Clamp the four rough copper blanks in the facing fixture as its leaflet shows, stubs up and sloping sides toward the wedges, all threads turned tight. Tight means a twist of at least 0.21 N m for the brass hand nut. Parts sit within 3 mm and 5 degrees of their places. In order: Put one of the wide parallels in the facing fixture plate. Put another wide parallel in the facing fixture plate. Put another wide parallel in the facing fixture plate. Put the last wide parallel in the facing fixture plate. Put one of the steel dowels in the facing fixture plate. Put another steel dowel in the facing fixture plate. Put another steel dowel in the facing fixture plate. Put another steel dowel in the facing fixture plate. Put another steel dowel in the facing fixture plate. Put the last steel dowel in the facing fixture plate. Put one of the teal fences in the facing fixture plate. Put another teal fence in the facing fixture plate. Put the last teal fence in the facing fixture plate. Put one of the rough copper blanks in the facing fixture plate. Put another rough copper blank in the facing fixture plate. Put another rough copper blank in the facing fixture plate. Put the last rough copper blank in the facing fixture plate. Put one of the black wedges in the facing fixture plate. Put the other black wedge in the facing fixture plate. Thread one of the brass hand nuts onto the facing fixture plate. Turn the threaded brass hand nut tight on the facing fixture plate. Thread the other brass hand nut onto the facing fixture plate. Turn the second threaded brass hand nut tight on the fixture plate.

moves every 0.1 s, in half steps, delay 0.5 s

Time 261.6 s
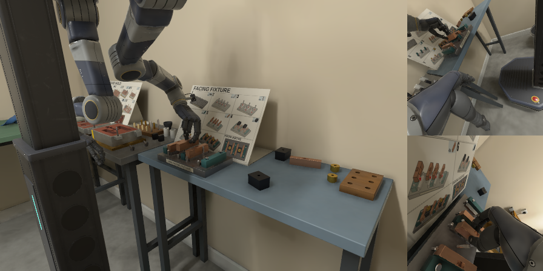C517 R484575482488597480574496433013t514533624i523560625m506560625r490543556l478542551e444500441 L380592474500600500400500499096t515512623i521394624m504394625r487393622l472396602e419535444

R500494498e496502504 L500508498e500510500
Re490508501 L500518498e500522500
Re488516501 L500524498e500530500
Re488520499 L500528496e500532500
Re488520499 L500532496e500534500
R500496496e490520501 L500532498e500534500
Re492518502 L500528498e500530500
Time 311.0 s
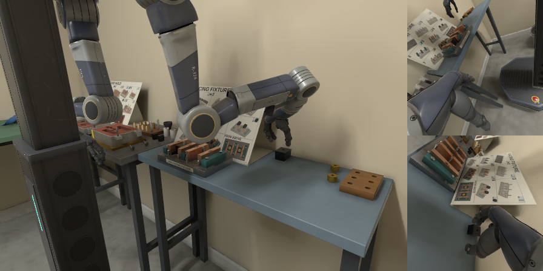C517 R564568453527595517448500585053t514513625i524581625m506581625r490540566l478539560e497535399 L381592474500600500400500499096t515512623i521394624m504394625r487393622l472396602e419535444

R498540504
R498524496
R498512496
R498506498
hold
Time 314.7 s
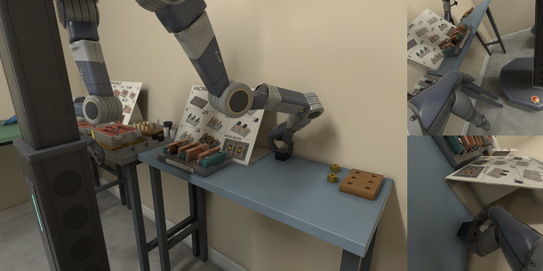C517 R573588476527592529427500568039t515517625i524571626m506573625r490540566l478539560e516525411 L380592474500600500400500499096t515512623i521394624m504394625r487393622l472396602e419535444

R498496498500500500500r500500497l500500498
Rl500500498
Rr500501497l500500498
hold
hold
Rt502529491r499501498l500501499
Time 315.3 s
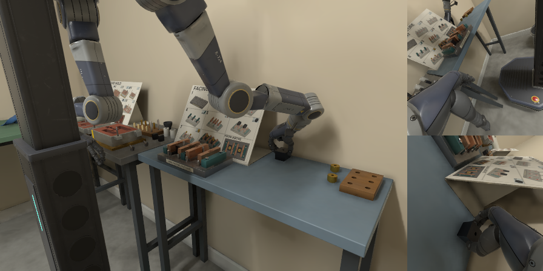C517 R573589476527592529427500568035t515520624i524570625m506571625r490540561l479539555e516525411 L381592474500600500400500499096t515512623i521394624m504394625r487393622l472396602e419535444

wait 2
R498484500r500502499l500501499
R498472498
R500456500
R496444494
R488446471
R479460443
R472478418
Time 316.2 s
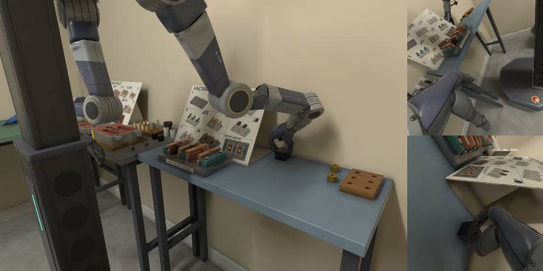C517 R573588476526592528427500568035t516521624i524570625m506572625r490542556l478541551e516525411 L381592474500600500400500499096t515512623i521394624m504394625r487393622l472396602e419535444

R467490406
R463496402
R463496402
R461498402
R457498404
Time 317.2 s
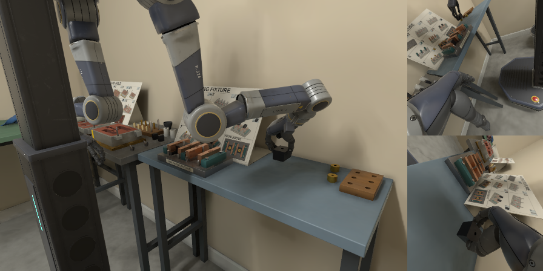C517 R562576443527592529427500568035t516521624i524570625m506571625r490543556l478541551e498536396 L381592474500600500400500499096t515512623i521394624m504394625r487393622l472396602e419535444

R444498565
R461506588
R475518583
R487534549
R495544514
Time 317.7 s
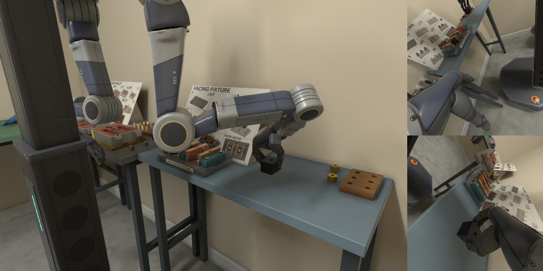C517 R545576423527592529427500568035t516521624i524570625m506571625r490543556l478541551e480538388 L381592474500600500400500499096t515512623i521394624m504394625r487393622l472396602e419535444

R498538498
R498526496
R500514498
R500506500
R498502500
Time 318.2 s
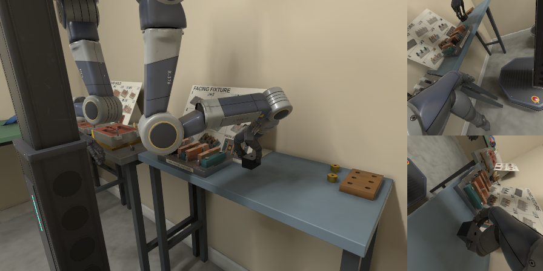C517 R536581441526592528427500568035t516520624i524570625m506571625r490543556l478542551e475538384 L381592474500600500400500499096t515512623i521394624m504394625r487393622l472396602e419535444

R498498498
Rt500529491
hold
hold
hold
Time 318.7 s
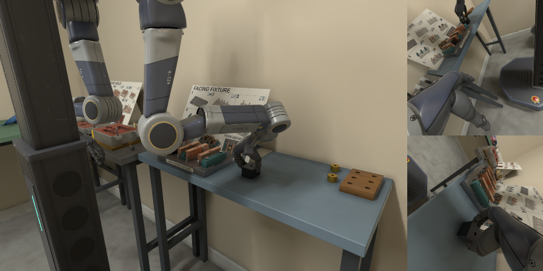C517 R536588441526592528427500568035t516520624i524570625m506571625r490543556l478542551e474538384 L381592474500600500400500499096t515512623i521394624m504394625r487393622l472396602e419535444

R498496500
hold
hold
hold
R498500498t500515497i499493498m500492498
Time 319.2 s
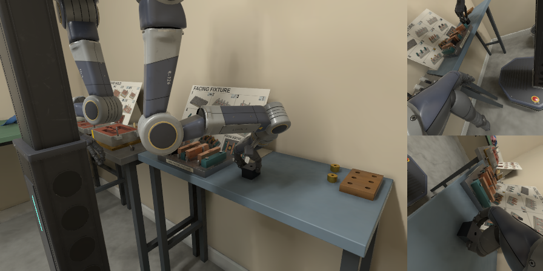C517 R536588441526592528427500568035t515521624i524570625m506572625r490543556l478542551e474538384 L381592474500600500400500499096t515512623i521394624m504394625r487393622l472396602e419535444

Rt501500500i500499500m500499500
Rt500499500i500502500m500502500
Rt500498500i500503500m500503500
Rt500497500i500504500m500504500
Rt500493500i500508500m500507500r500499502l500499501
Rt500488500i500513500m500512500r500496504l501497503
Rt500491500r500499505l500499504
Rt500495500r500499503l501499503
Rt500499500r500501504l501499505
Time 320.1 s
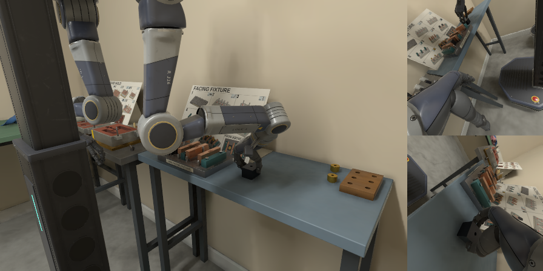C517 R536589441527592529427500568041t515518624i524573625m506574625r490543556l478542551e474538384 L380592474500600500400500499096t515512623i521394624m504394625r487393622l472396602e419535444

hold
Rt500501500r500501503l500500504
Rr500500502l500500502
hold
R500490500500502500500r500499501
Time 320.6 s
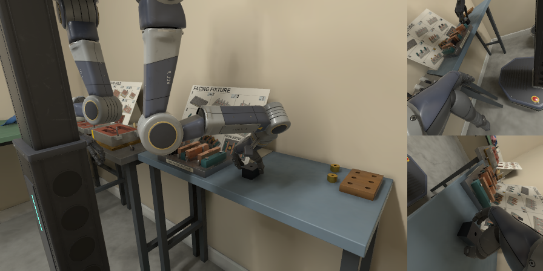C517 R536589441526592528427500568065t515507625i524586625m506586625r490541561l478540555e474538384 L380592474500600500400500499096t515512623i521394624m504394625r487393622l472396602e419535444

R500474500500504500500r500499501
R498468500498510502500
R498474500496522504500
R498482502496530506500
R498486502496534508500
R498488502496534508500
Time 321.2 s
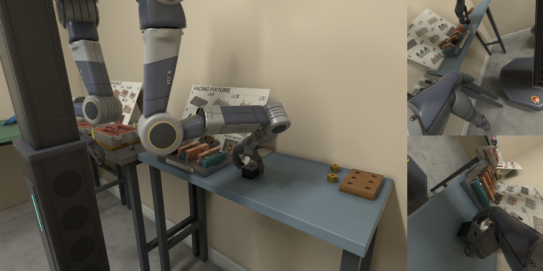C517 R536588441527592528427500569064t515507625i524586625m506587625r490541565l479539559e474538384 L380592474500600500400500499096t515512623i521394624m504394625r487393622l472396602e419535444

R500490502496534508500
R500492500496536508500
R500490502498536508500
R500490500498536508500
R502490500498536508500
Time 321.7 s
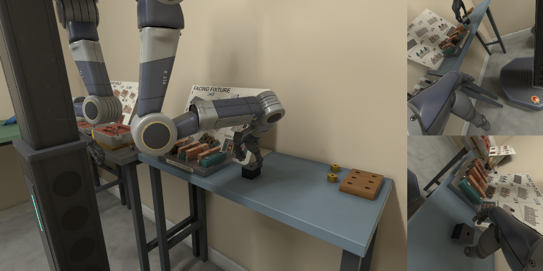C517 R536582441527594519444500583064t515507625i524586625m506587625r490540566l479539560e471537382 L380592474500600500400500499096t515512623i521394624m504394625r487393622l472396602e419535444

R500492500498534508500
R500492500500534508500
R500492500502536508500
R500492500500536508500
R502492500500536508500
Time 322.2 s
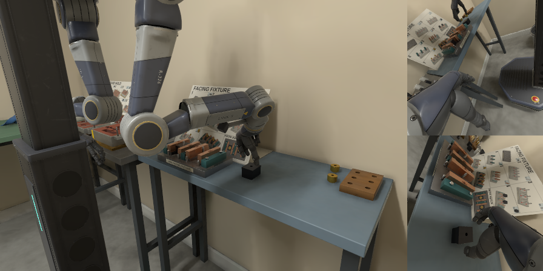C517 R536579441524597506475500597064t515507625i524586625m506587625r490540566l479539560e466536379 L380592474500600500400500499096t515512623i521394624m504394625r487393622l472396602e419535444

R502492500502536508500
R500492500503536510500
R500490500504534508500
R502492500504534508500
R502496500504536508500
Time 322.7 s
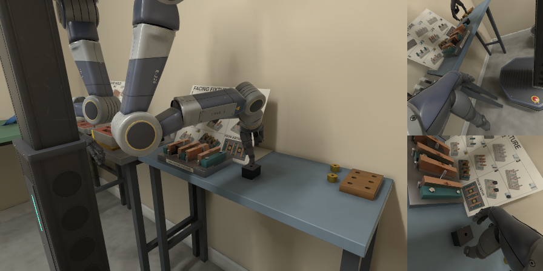C517 R536577441517599498509500600064t515507625i524586625m506587625r490540566l479539560e463535377 L380592474500600500400500499096t515512623i521394624m504394625r487393622l472396602e419535444

R502500500504536508500
R500502500506534506500
R500508498506530506500
R500514498504522504500
R500516500502512502500
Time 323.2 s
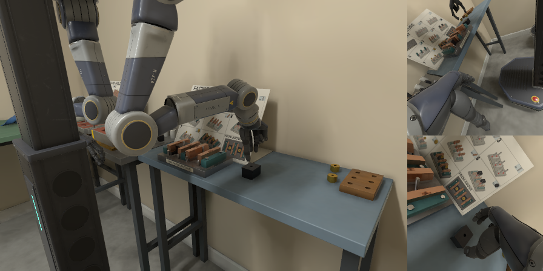C517 R536575442507600497542500591064t515507625i524586625m506587625r490540566l479539560e461534376 L380592474500600500400500499096t515512623i521394624m504394625r487393622l472396602e419535444

R500514498
R500512498
R500508498
hold
hold
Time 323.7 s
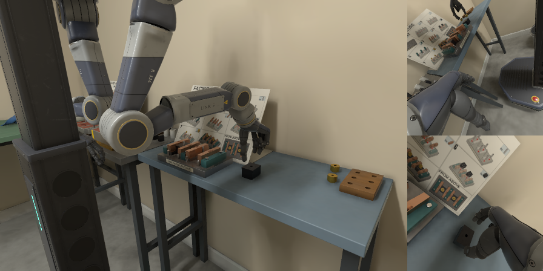C517 R536577442500600500566500575064t515507625i524586625m506587625r490540566l479539560e459534375 L380592474500600500400500499096t515512623i521394624m504394625r487393622l472396602e419535444

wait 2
R500510498
R500522496
R500532498500498500500
R500534500
R498526500
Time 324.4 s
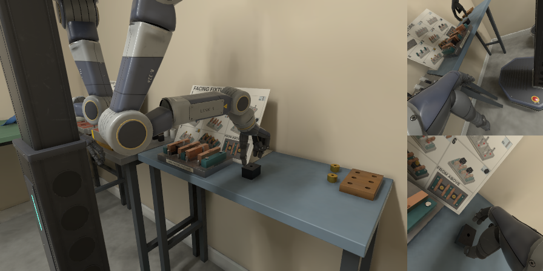C517 R537580442500600500568500573064t515507625i524586625m506587625r490540566l479539560e458534375 L380592474500600500400500499096t515512623i521394624m504394625r487393622l472396602e419535444

R498516498
R500508498
hold
hold
Rt500504500i500496500m500496500
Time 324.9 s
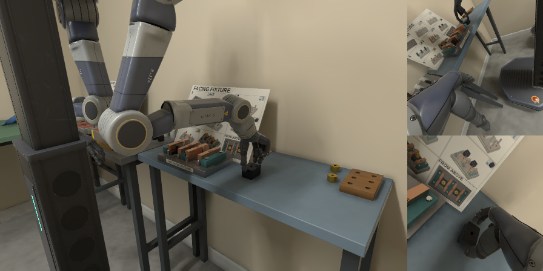C517 R537586442500600500567500574064t515507625i524586625m506587625r490540566l479539560e459534375 L380592474500600500400500499096t515512623i521394624m504394625r487393622l472396602e419535444

Ri500495500m500495500
Rt500504500i500495500m500495500
Rt500504500i500495500m500495500
Rt500504500i500495500m500495500
Rt500504500i500499500m500495500
Rt500499500m500499500
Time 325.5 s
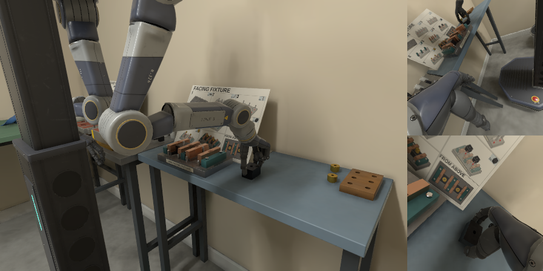C517 R537588441500600500567500574063t515508625i524586625m506586625r490540566l479539560e458534375 L380592474500600500400500499096t515512623i521394624m504394625r487393622l472396602e419535444

Rt501510499i499495500m500495499r500500499l500500499
Rt502521496i499489498m500490497r500500497l501500497
Rt502529494i499485498m499485496
Rr500500497l501501497
Rt502529494i498484498m499484496r500500497l501501497
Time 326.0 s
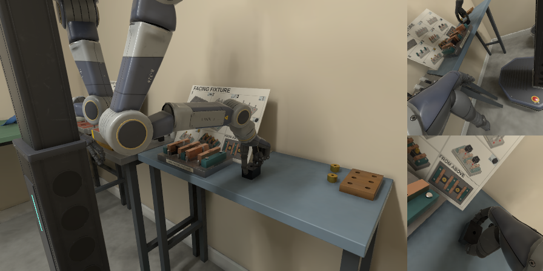C517 R537588442500600500567500574052t515513625i524580625m506580626r490540566l479539560e459534375 L380592474500600500400500499096t515512623i521394624m504394625r487393622l472396602e419535444

Rt502529493i498484497
Rr500500497l500500498
hold
R498498498r500501497l500500498
R498488498
R498476498e494498506
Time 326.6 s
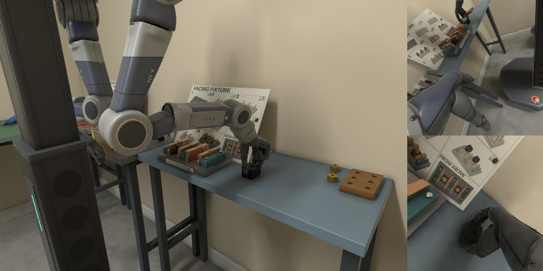C517 R537588442500600500567500574048t515515624i524579625m506579625r490540561l479540555e459534375 L380592474500600500400500499096t515512623i521394624m504394625r487393622l472396602e419535444

R500458500r499501499l500501499
R500444500
R494428506
R485418511r500501499l500501499
R463424522
R442436535
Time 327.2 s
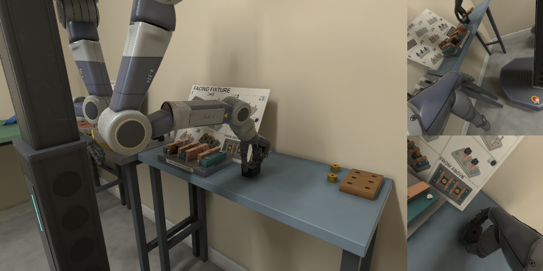C517 R537586441500600500567500574048t515515624i523578625m506578625r490541557l479540552e458533376 L381592474500600500400500499096t515512623i521394624m504394625r487393622l472396602e419535444

R425458546
R417478552500502500500
R413492553
R415496553
R415498553
